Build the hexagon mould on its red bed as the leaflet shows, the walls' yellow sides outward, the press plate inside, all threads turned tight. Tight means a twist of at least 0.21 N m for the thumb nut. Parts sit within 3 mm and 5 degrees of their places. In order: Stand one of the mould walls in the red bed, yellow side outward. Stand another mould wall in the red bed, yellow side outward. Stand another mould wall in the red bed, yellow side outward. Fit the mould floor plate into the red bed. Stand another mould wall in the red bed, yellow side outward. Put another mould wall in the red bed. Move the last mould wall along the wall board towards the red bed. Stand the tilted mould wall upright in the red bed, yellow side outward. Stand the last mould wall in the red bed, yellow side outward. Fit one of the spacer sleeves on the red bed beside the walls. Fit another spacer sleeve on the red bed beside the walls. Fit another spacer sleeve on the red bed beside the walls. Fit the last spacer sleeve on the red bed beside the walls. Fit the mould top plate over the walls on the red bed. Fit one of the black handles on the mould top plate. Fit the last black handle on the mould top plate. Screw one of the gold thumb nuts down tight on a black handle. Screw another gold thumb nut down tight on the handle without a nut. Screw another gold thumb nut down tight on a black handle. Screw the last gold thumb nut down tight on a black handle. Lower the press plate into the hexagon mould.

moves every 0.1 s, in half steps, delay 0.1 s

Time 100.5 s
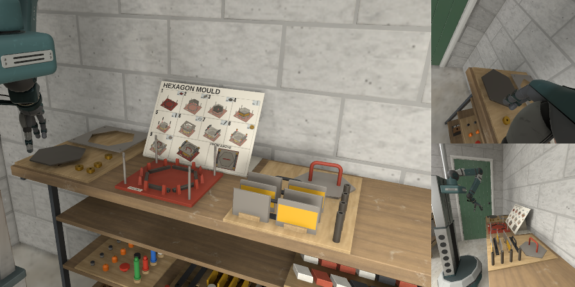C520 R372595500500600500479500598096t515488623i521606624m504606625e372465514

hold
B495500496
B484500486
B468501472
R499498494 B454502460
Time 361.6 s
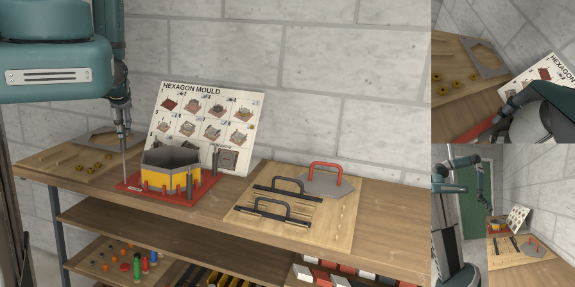C520 R430594517500600500501500600009t515534624i522557626m504557625e433453485

R500506500
R500508500
R500510500
R501514498
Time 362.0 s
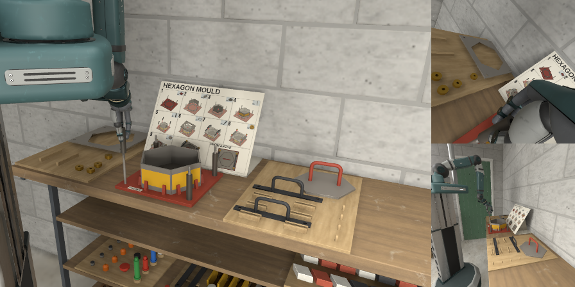C520 R430596517500600500501500600009t515534624i522557626m504557625e433455486

R501518498
R501526498
R498534499
R498546499
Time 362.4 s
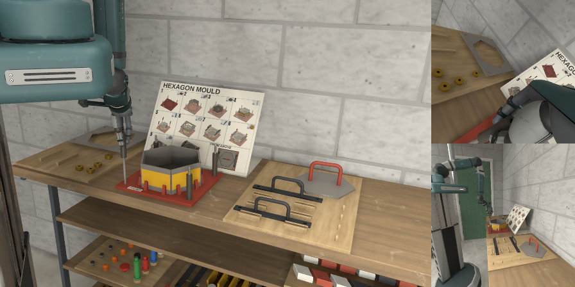C520 R430601517500600500501500600009t515534624i522557626m504557625e433461488

R498554499
R500560497
R500562497
R501558498
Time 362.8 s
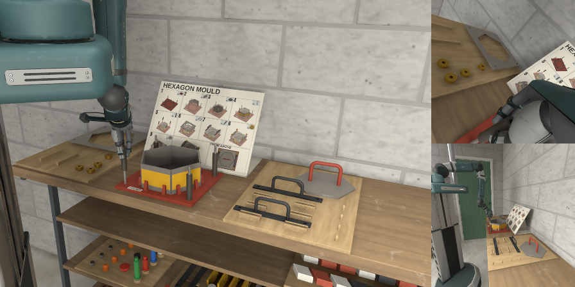C520 R429614517500600500501500600009t515533624i522557626m504557625e433473491

R500550500
R500536500
R500522500
R500510500
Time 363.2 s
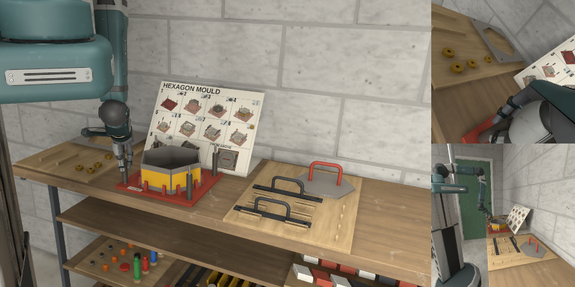C520 R429622517500600500501500600009t515533624i522557625m504557625e433481492

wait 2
R501502498t502506499i499496499m501499500
Rt500499500i500499500m500499500
Rt500498500i500502500m500502500
Rt500496500i500504500m499504500
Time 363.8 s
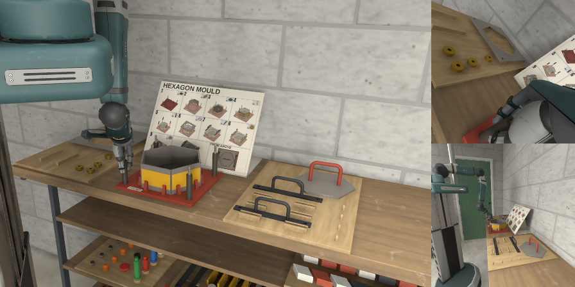C520 R430622517500600500501500600011t515531625i522558626m504557625e433481493

Rt500491499i500512499m500511500
Rt500492500i499512499m500511500
Rt500496500i499507500m501507501
hold
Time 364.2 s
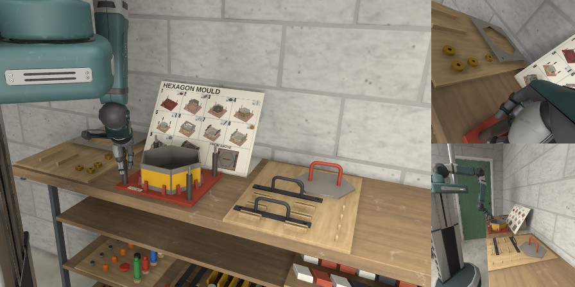C520 R430622517500600500501500600031t515524624i521570625m504569625e433482493

R500490500t500501500
R500476500i500499500
R500454500
R500434500
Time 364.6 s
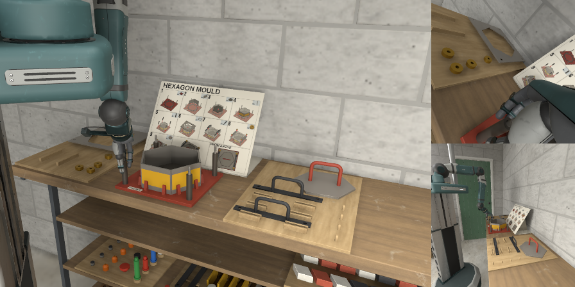C520 R430618517500600500501500600030t515524624i521569626m504569626e433477492

R500420500
R500418500
R500428500
R498448499
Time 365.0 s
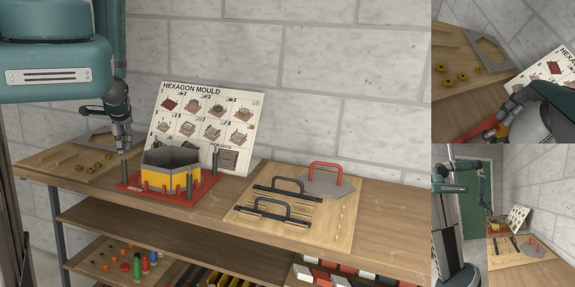C520 R430602517500600500501500600030t515525624i521569625m504569626e433461488

R498470499
R500488500
hold
hold
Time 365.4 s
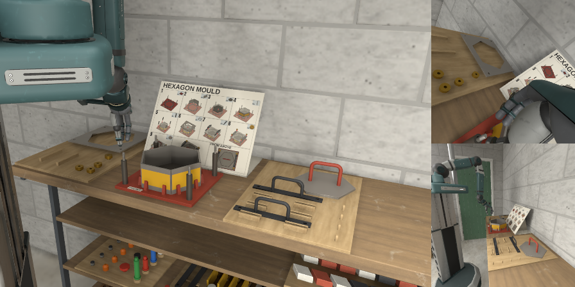C520 R430598517500600500501500600030t515525624i521569625m504569626e433457487

hold
B500500498
B499500492
B498500482
B497500472
R503498500 B496500462
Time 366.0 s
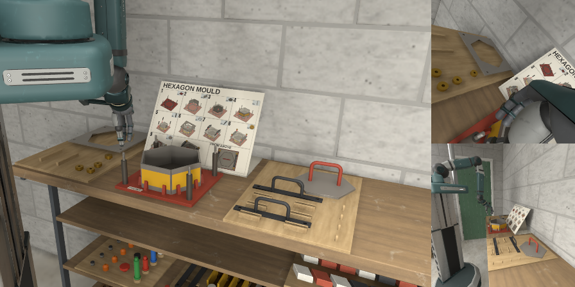C520 R433598516500600500504500600030t515525624i521569625m504569626e436457486

B496500453
B495500444
B494500437
R501500498 B493500431
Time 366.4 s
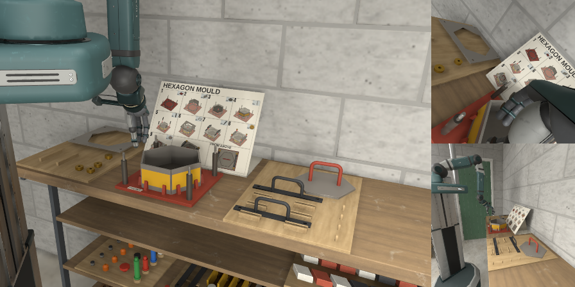C520 R447598513500600500518500598030t515525624i521569625m504569626e447457481

B492501425
B492501420
B492501417
B492501415
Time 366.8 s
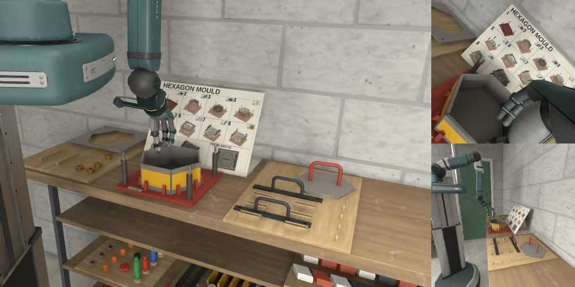C520 R467598503500600500539500592030t515525624i521569625m504569626e461457472

B491501414
B491501414
B492501415
B492501417
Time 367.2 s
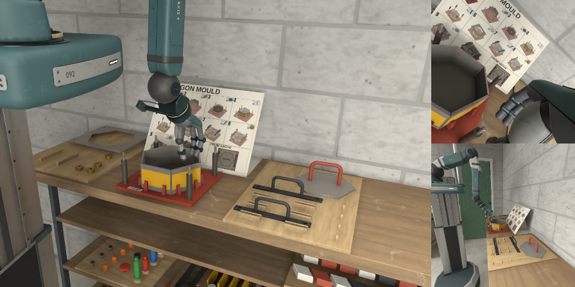C520 R487598487500600500560500580030t515525624i521569625m504569626e473457459

B492501421
B493501426
B494501432
B494501438
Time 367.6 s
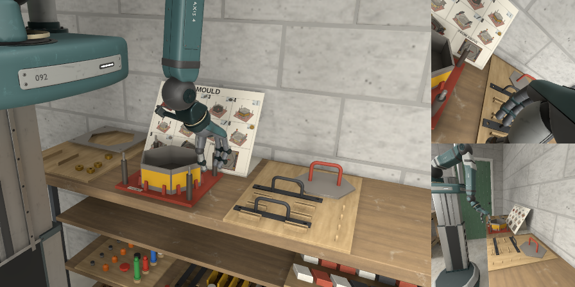C520 R501598469500600500576500565030t515525624i521569625m504569626e481457445

B494500445
R500500500 B495500454
B497500463
R500500500 B498500472
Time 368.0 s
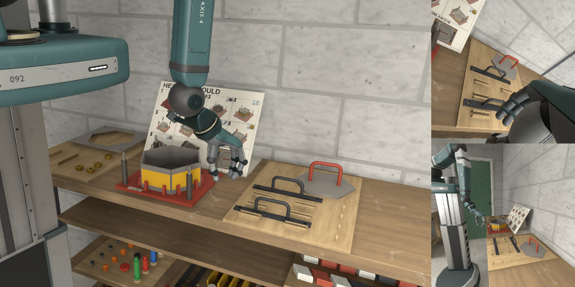C520 R508598456500600500585500553030t515525624i521569625m504569626e484457436

R500500500 B498500482
B499500492
R498500503 B495500499
R499500502 B487500504
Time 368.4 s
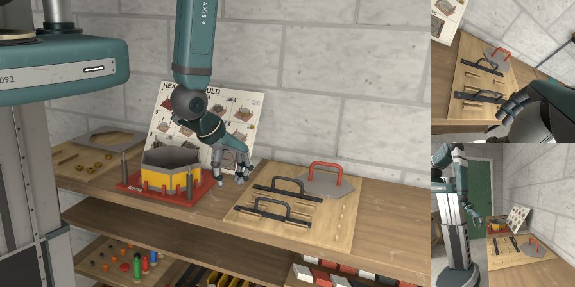C520 R509598452500600500587500549030t515525624i521569625m504569626e484457434

B476500508
R496498502 B467500512
B457500514
B448499517
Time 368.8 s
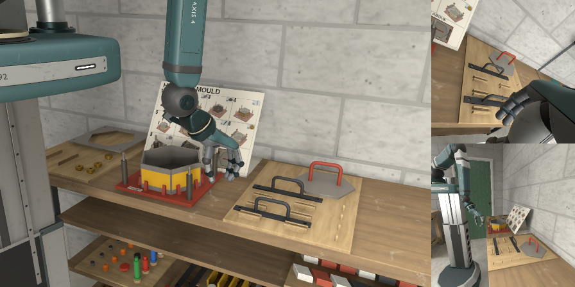C520 R500598460500600500586500550030t515525624i521569625m504569626e474457444

B441499519
B435499519
B431499519
B428499521
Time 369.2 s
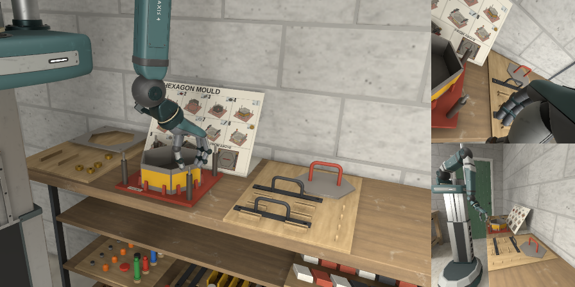C520 R478598480500600500584500555030t515525624i521569625m504569626e451457463

B427498522
B427498522
B429499520
B433499517
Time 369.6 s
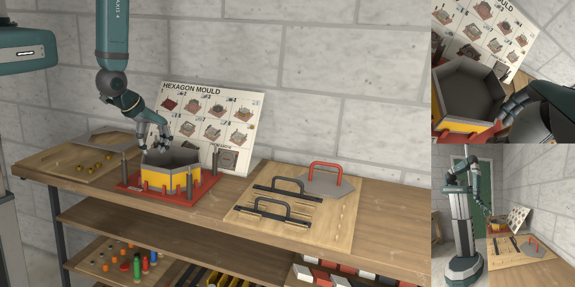C520 R449598503500600500580500560030t515525624i521569625m504569626e424457484

B438499518
B445499517
B453499513
B462499510
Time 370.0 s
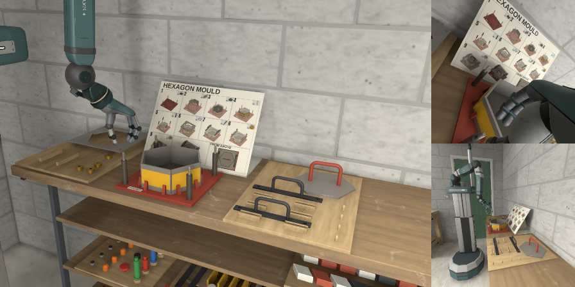C520 R425598520500600500577500564030t515525624i521569625m504569626e402457499

B471500507
B481500504
hold
hold
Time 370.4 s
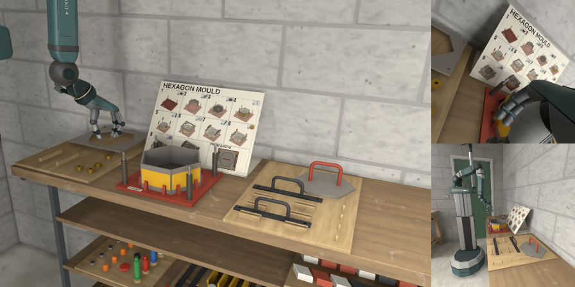C520 R414598527500600500576500565030t515525624i521569625m504569626e394457504

hold
hold
hold
hold
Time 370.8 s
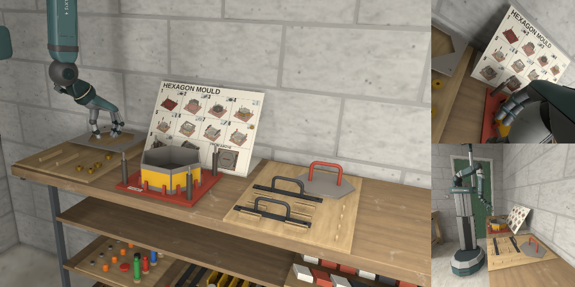C520 R415598527500600500576500565030t515525624i521569625m504569626e394457504

hold
hold
Rt500499500i500502500m500499499
Rt500492502i499511502m500491494
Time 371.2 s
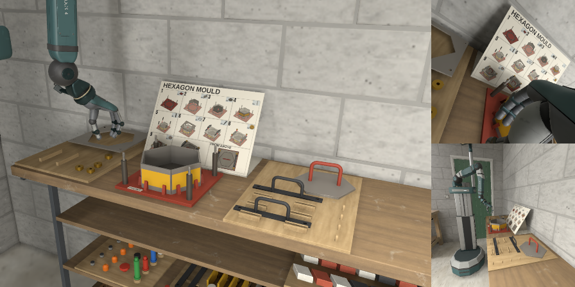C520 R415598526500600500576500565030t515524624i521569625m504569626e394457504

Rt500479502i497524502m501481478
Rt500470500i495530499m501477461
Rt500472497i495524496m501485460
Ri498513496m501495473
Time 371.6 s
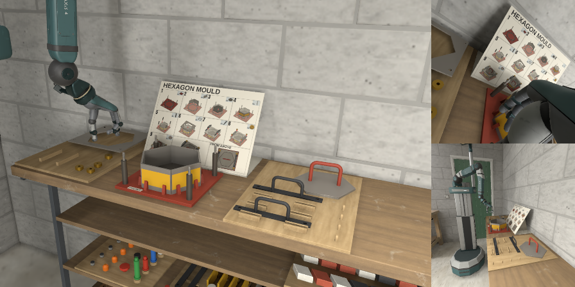C520 R415598526500600500576500565057t515500626i518597627m505546594e394457504

Ri499505498m501498491
Rm500500496
hold
R497500508500498500500t500511501i499489500
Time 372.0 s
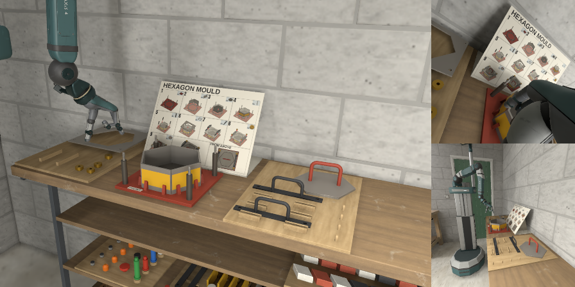C520 R414598527500600500576500565069t515488623i516601625m506543575e394457504

R490500520500496500500
R481500538502492501500t501513500i500490498
R471500558502488501500t500510496i500490488
R462500577502484501500t500511489i501488482
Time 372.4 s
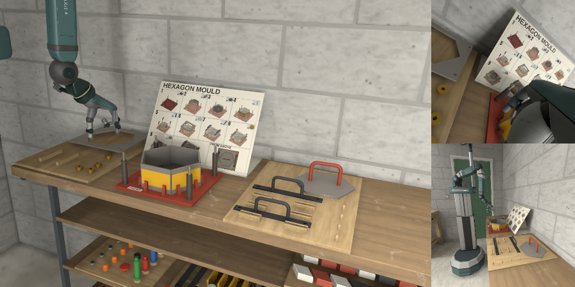C520 R411598534499600501572500569046t515504624i515586622m506544575e391457508

R453498592502480501500t501512483i501490485
R450498600502478501500t501510486i501492493
R447500603502478501500t500509492i500497499
R447500603502480501500t500503498i501497500
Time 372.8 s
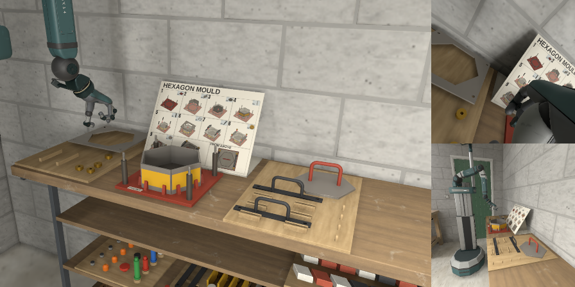C520 R402598553498600501561500579027t516517607i516574608m506544575e381458517

R446500605502480501500t500502500i500499500
R446498605502480501500t500502499i500497499m500500498
R447498603500480500500i500499500m500500499
R450504595500480500500i500498499
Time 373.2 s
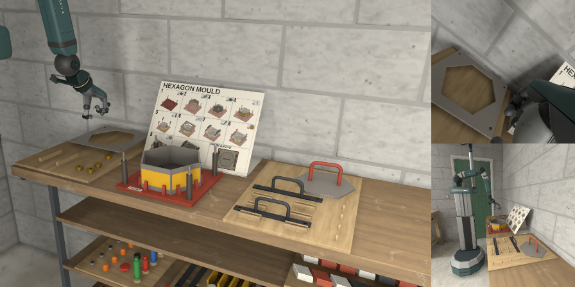C520 R392598574497600501549500587022t516520606i517572607m506544574e371461524

R457512583501484498500i500501500
R464524563501488498500i500498499
R476536542501492498500i500501501
R485548524500496500500
